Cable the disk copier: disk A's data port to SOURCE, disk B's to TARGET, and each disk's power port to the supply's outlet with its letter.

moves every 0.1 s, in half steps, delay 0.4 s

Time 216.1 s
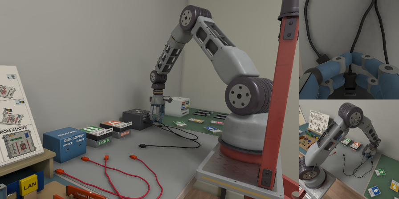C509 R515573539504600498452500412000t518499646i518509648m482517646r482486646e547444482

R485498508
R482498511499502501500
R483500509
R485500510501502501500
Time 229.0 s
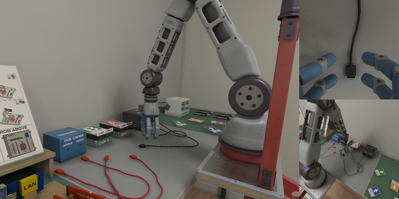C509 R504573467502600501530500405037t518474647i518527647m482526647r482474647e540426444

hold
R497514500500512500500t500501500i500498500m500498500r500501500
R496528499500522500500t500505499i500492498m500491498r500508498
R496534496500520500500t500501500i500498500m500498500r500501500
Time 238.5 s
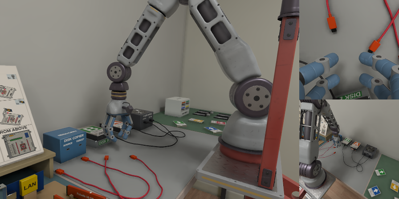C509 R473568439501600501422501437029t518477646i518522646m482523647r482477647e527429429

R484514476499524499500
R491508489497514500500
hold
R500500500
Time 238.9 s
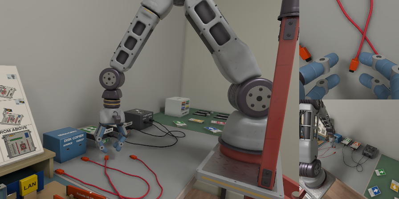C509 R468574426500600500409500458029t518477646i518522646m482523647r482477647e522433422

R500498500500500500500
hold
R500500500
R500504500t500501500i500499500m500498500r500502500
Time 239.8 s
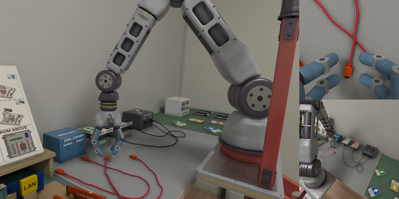C509 R466575424501600499406500466029t518478646i518522646m482523647r482477647e519435420

R499514499
hold
Rr500497501
Rt500499500m500503501
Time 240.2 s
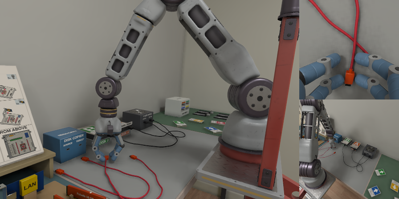C509 R467582424501600499405500470019t518481645i518516645m482516645r482484645e515438421

Rr500497501
Rm500504501r500496501
Rt500502500i500499500m500501501r500499501
R501502501t500505500i500496500m500497500r500503500
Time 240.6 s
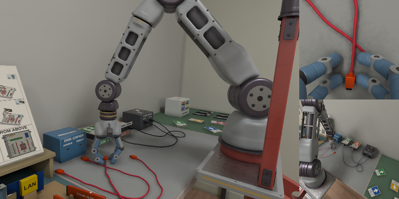C509 R466583424501600499405500470023t518480647i518519646m482518646r482482646e514439421

R500502503
Rt500505500i500496500m500495500r500504500
Rt500505500i500496500r500504500
Rt500505500i500496500m500496500r500504500
Rt500505500i500496500m500495500r500504500
Rt500505500i500496500m500495500r500504500
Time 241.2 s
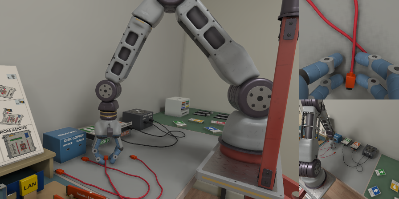C509 R466583424500600499405500470016t518484646i518516646m482517646r482483646e514439421

Rt500505500i500495500m500499500r500499500
Rt500505500i500495500r500499500
Rt500505500i500495500
Rt500506500i500494500
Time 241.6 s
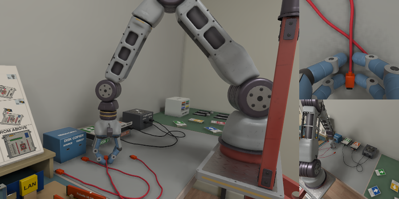C509 R466583424500600499405500470005t518491647i518512646m482516647r482486647e514439421

Rt500503499i500497499m500498500r500502500
Rt500513493i500481491m500483493r500517493
Rt500523486i500468481m500469484r500531484
Rt500529481i500459472m500462476r500538476
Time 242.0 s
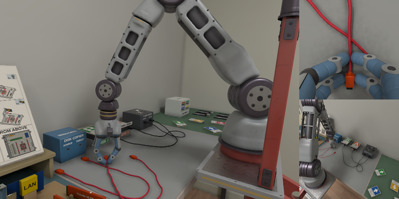C509 R466583424500600499405500470001t518494648i518511648m482516647r482486647e514439421

hold
R499496499500490500500i500460473r500536477
R494488497500478500500
R484472493499470499500
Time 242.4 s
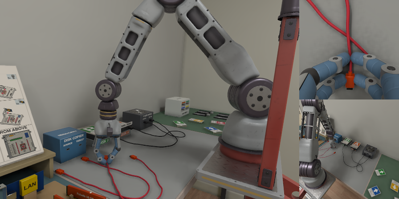C509 R466583424500600499405500470000t518495647i518510647m482514646r482489646e514439421

R474460490497466497500
R460458487499464499500
R447464486499462499500
R439480484499462499500
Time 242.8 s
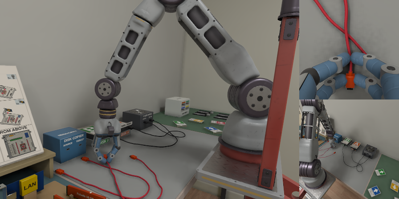C509 R466581424501600499408500460000t518495647i518510647m482514646r482489646e514439421

R436494481497462497500
R444502475497464497500
R454502473499464499500
R470502477499468499500
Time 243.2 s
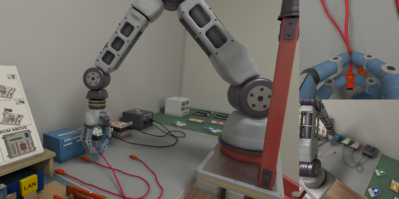C509 R456573421503600497422501437000t518495647i518510647m482514646r482489646e515438419

R483502486499476499500
R493500493499488501500
hold
hold
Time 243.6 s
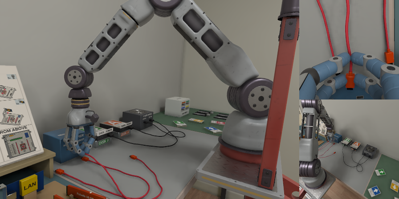C509 R445573416505600497442501418000t518495647i518510647m482514646r482489646e509444417

R496502504506494511500
R493502510511490518500
R493500507508492515500
R490502507
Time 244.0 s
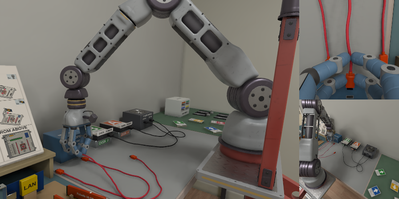C509 R443573414506600497449500414000t518495647i518510647m482514646r482489646e508445416

R490502505
R490502505
R489500506
R485498510
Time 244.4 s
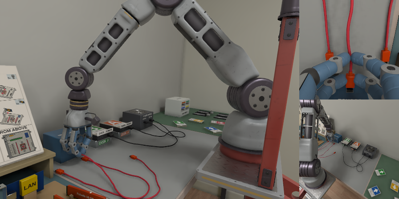C509 R442573416496600502454500411000t518495647i518510647m482514646r482489646e510443415

R482498511500502500500m500463477
R480500509500504500500
hold
hold
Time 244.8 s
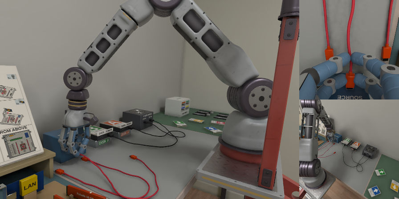C509 R440574417496600502454500411000t518495647i518510647m482514646r482489646e509444416

R486498506
hold
hold
hold
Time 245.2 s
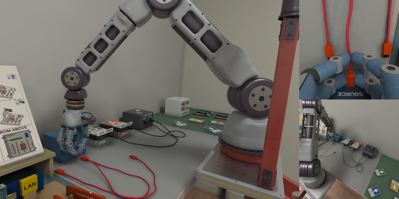C509 R439574418497600502453500412000t518495647i518510647m482514646r482489646e507445416

R494500503
R500500500
R501500499
R504500498
R504500498
hold
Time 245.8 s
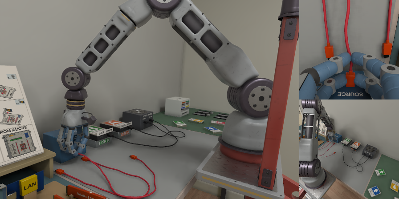C509 R439574418497600502453500412000t519496647i518510647m482514646r482489646e508445416

hold
hold
Rt500524485i500464477m500466481r500532481
R500500500t500508493i500481489m500482491r500516491
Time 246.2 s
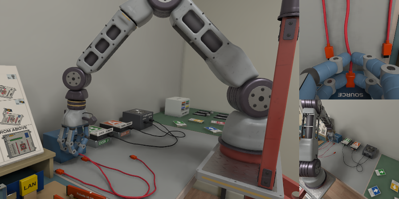C509 R439574418496600502452500412000t518496647i518510647m482514646r482489646e508444416

Rt500489499i500504498m500502499r500496499
Rt500482500i500513499m500509500r500488500
Rt500482501i500516501m500510501r500487501
R501498499t500490501i500512501
R506492497t500498500i500504500m500503500r500497500
R511482497500498500500
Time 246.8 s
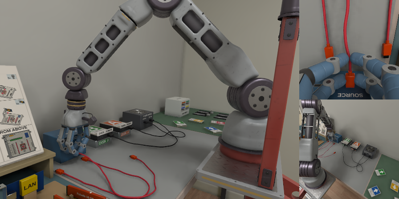C509 R439574418496600502452500412004t518490645i518510645m482515646r482487645e508445416

R524470501500488497500i500499500r500501500
R540466507498478496500
R549480524498474496500
R549500535500474494500
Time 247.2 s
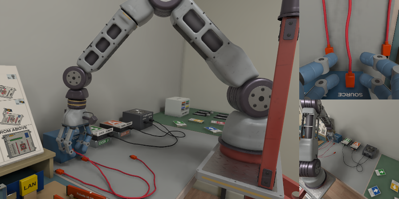C509 R440573417496600502452500412031t518476647i518524646m482523646r482476646e509444416

R532514527500476494500
R513516512498480496500
R503512506
R500504503
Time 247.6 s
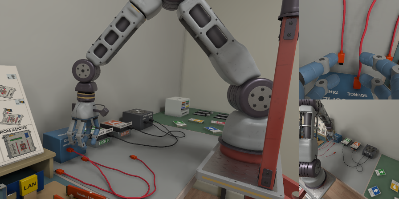C509 R449568420499600501467500406030t518477646i518523646m482523646r482477646e515438417

R500500500500500500500
hold
R500502500t500501500i500499500m500499500r500501500
R499512499
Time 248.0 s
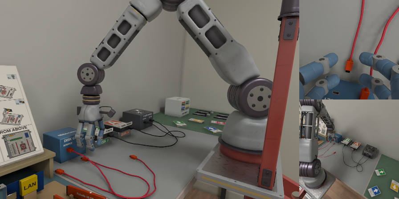C509 R452570423501600500478500403030t518477646i518523646m482523646r482477646e515438419

R500524500t500507498i500490497m500490497r500510497
R501540499t500501500i500499500m500500501r500501500
R501550499500498500500t500501500i500498500m500499500r500502500
R499544499t500508498i500489497m500489497r500510497
R500532500t500500501i500502501m500500501r500499501
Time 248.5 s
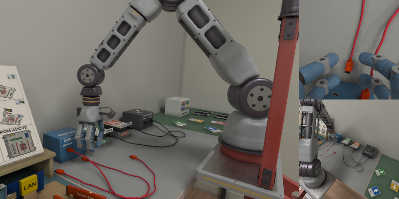C509 R452572423501600500478500403028t518478646i518522646m482522646r482478646e514439419

R501520501
R501514501i500507502m500507502
Rm500505501r500497501
Rt500499500m500504501
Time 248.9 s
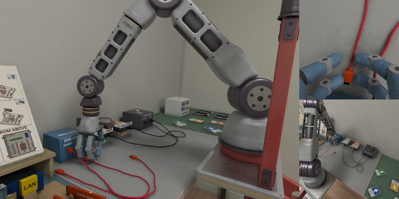C509 R452581423501600500479500402013t518484645i518513644m482515644r482486644e509443420

Rm500504501
hold
Rt500502500i500499500m500500501r500501500
R499502499t500505500i500495500m500496500r500504500
R497502500t500505500m500495500
R497502500t500505500i500495500m500495500r500505500
Rt500505500i500495500m500495500r500505500
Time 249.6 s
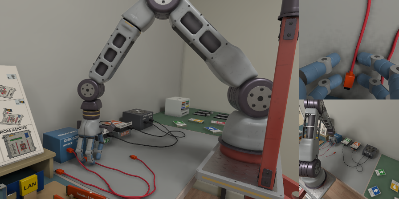C509 R452583423501600500479500402024t518480647i518520646m482520646r482481646e508445420

Rt500505500i500495500m500495500r500505500
Rt500505500i500495500m500494500r500505500
Rt500505500i500495500m500498500r500500499
Rt500505500i500495500r500499500
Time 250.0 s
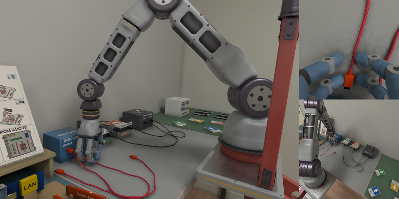C509 R452583423501600500479500402014t518485647i518516646m482517647r482484646e508445420

Rt500505500i500494500m500499499
Rt500505500i500494500
Rt500506499i500493499
Ri500492499
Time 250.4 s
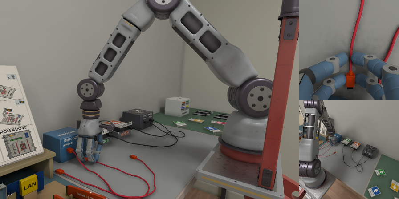C509 R452583423501600500479500402002t518492647i518510647m482516648r482487647e508445420

Rt500507497i500490496m500493498r500508498
Rt500517491i500476487m500478491r500522490
Rt500526483i500463475m500466481r500534480
R500502503500502500500t500529481i500459471m500463477r500537476
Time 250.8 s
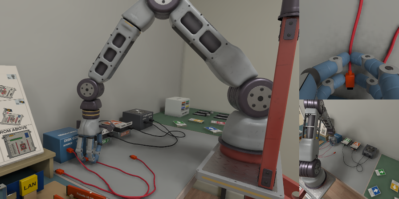C509 R452583423501600500479500402000t518495648i518509648m482516647r482486647e508445420

R500484500501506499500i500461472
R500462503501512499500
R506434514500516497500
R517424535498518496500
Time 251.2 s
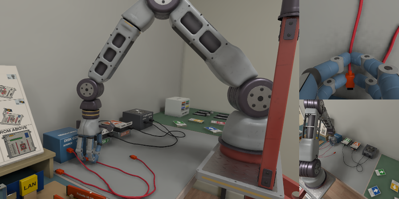C509 R451583423501600500479500402000t518498647i518507648m482513646r482488646e508445420

R530444561497518497500
R541478585498520496500
R544508593498520496500
R540522589500518497500
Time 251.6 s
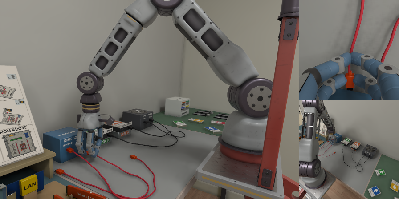C509 R452575424502600500471500404000t518498646i518507648m482513646r482489646e512441420

R528526570500516497500
R517522546500512497500
R506514522
R502504507501502499500
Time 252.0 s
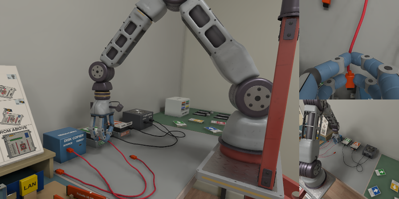C509 R460569440504600498457500409000t518498646i518507648m482513646r482489646e519436429

hold
hold
R496498504503498506500
R492498506505496510500
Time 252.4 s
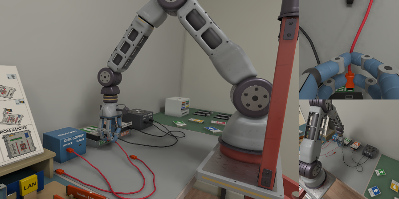C509 R465573451506600497450500414000t518498646i518507648m482513646r482489646e518438436

R490500507504496507500
R489502506
R490502505
R492502506
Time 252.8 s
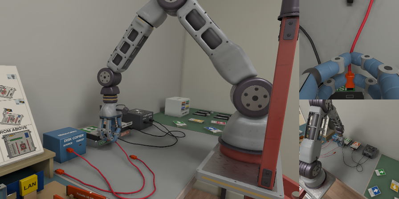C509 R464573451505600498450501413000t518498646i518507648m482513646r482489646e518438435

R488500507
R485498508
R482498511
R482500511499502501500
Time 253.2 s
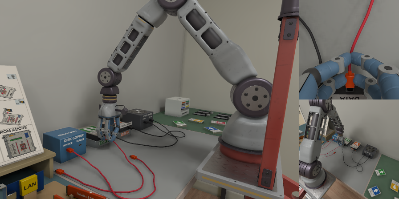C509 R462573453502600500451501413000t518498646i518507648m482513646r482489646e518438436

R483500509
hold
hold
hold
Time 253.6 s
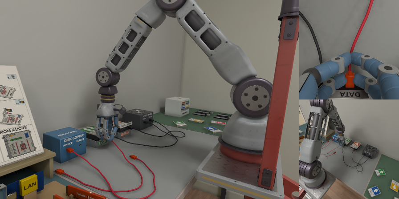C509 R460573454503600500451501413000t518498646i518507648m482513646r482489646e517439436

R496500502
R500500500
R504500498501500501500
R504500498
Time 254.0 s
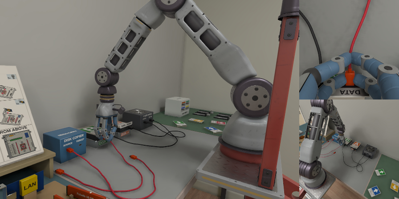C509 R459573454503600499451500413000t519498646i518507648m482513646r482489646e516439437

R504500498
hold
hold
R501500499t500522485i500465476m500468481r500533480
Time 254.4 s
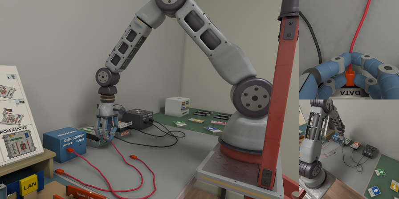C509 R460573454502600500451500413000t518498646i518507648m482513646r482489646e517439436

Rt500506494i500483489m500483492r500517491
R500500500t500486499i500506497m500503499r500496498
Rt500480501i500516500m500510501r500489501
Ri500517501m500511501r500488501
R501498499i500512501r500491501
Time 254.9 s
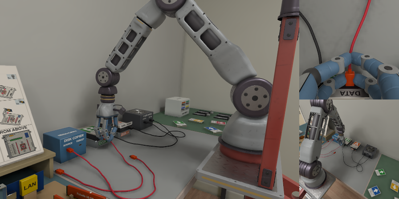C509 R460573454502600500451500413000t518498646i518507648m482513646r482488646e517439436

R508488494i500504500m500503500r500497500
R519476488
R540470475500504500500m500499500
R562472460500506500500
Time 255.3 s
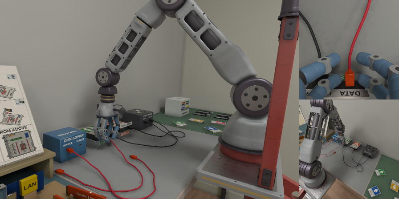C509 R460573454502600500451500413026t518479647i518521646m482522646r482478647e517439436

R578480449500508500500
R583492446500508500500
R583498446500508500500
R583502446500508500500
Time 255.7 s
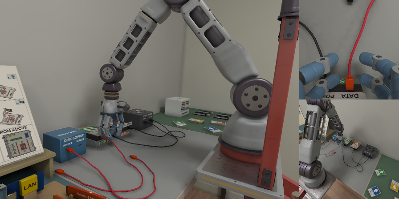C509 R466569450501600500449500414029t518477647i518523646m482523646r482477647e522435434

R576518451499508499500
R567532458499508499500
R540538475500508500500
R515534490500506500500
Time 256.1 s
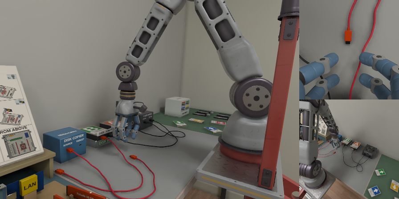C509 R484567438501600500444500417029t518477647i518523646m482523647r482477647e532426428

R501522499
hold
hold
R497514500t500502500i500499500m500498500r500502500
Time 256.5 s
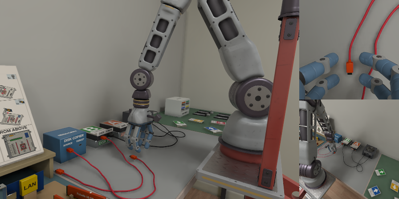C509 R495573431500600500439500421029t518477647i518523646m482523647r482477647e534425424

R497528500t500502499i500498499m500497499r500503499
R500536500t500508498i500489497m500489497r500511497
R500532500t500501500i500498500m500499500r500502500
R500524500t500504499i500495499m500494499r500506499
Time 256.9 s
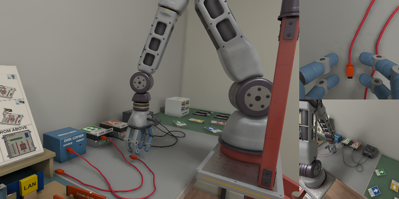C509 R495575431501600500439500421029t518477647i518523646m482523647r482477647e532426424

R500514500t500497501i500504502m500504502r500496502
Rr500497501
Rm500504501
Rm500504501r500497501
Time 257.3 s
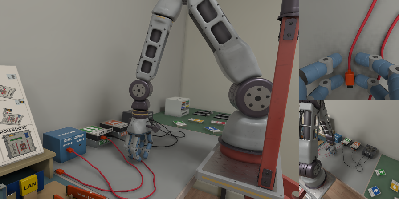C509 R495582431501600500439500421019t518482646i518517645m482517645r482483645e526430426

Rm500504501r500497501
Rt500501500i500499500m500500501r500500501
Rt500505500i500496500m500496500r500504500
R497502500
Rt500505500i500496500m500495500r500505500
Rt500505500i500496500m500496500r500505500
